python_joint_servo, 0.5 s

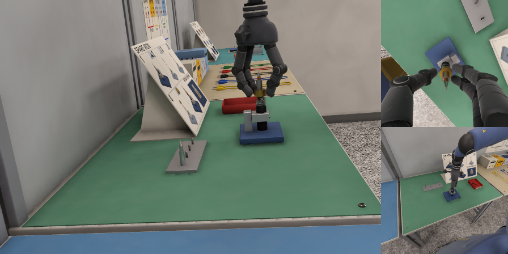R joints 148 20 -121 127 -51 38 -139, 532 -17 131, -1 0 -100, 90 -44 -1, 33, tips 0 -28 177, 15 27 178, -15 27 178. Torso joints 460. Base. Camera 353 1046 337, 33 -91 -26, -95 -31 -11
arm.servo_j([2.577, 0.352, -2.111, 2.221, -0.889, 0.670, -2.420])
arm.gripper.move(0.033)
arm.move_thumb(0.000, -0.028, 0.177)
arm.move_index(0.015, 0.027, 0.178)
arm.move_middle(-0.015, 0.027, 0.178)
torso.move(0.460)
base.move(0.000, 0.000, 0.000)

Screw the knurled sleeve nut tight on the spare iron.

arm.servo_j([2.576, 0.352, -2.113, 2.226, -0.886, 0.657, -2.435])
arm.gripper.move(0.022)
arm.move_thumb(0.000, -0.022, 0.177)
arm.move_index(0.015, 0.022, 0.178)
arm.move_middle(-0.015, 0.022, 0.178)
